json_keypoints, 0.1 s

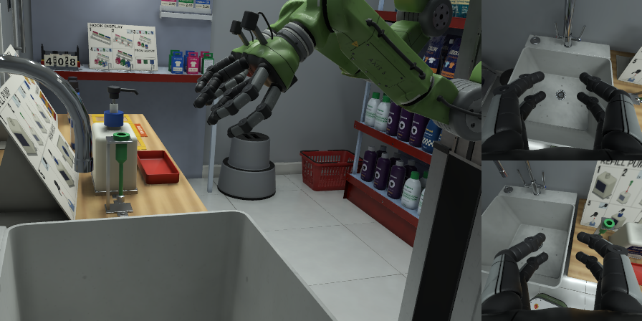R 526 -28 296, 72 26 -64, 34 -94 0, 48, tips 18 -33 147, 18 32 147, -18 32 147, -18 -32 147. L 559 237 320, 72 20 -67, 28 -96 0, 54, tips 18 35 147, 18 -35 147, -18 -35 147, -18 35 147. Base. Camera 687 970 490, -21 -93 -31, -98 20 8
{"right": {"points": [439.8, -59.9, 372.8, 514.3, 3.9, 295.7, 537.8, -60.3, 295.6], "thumb": [18.4, -32.5, 147.0], "index": [18.4, 31.9, 146.6], "middle": [-18.4, 31.8, 146.6], "ring": [-18.4, -31.8, 146.6]}, "left": {"points": [473.5, 212.5, 400.4, 569.6, 201.5, 320.3, 549.3, 272.5, 320.2], "thumb": [18.4, 34.8, 146.8], "index": [18.4, -35.0, 146.6], "middle": [-18.4, -35.0, 146.6], "ring": [-18.4, 34.9, 146.6]}, "base": [0.0, 0.0, 0.000]}

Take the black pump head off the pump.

{"right": {"points": [439.4, -58.7, 373.0, 514.0, 5.0, 295.9, 537.4, -59.0, 295.8], "thumb": [18.4, -32.2, 147.3], "index": [18.4, 32.1, 146.7], "middle": [-18.4, 32.1, 146.7], "ring": [-18.4, -32.1, 146.7]}, "left": {"points": [473.2, 213.7, 400.3, 569.2, 202.8, 320.2, 549.0, 273.6, 320.2], "thumb": [18.4, 34.8, 147.0], "index": [18.4, -35.2, 145.9], "middle": [-18.4, -35.2, 145.9], "ring": [-18.4, 35.1, 145.9]}, "base": [1.1, -3.4, 0.000]}
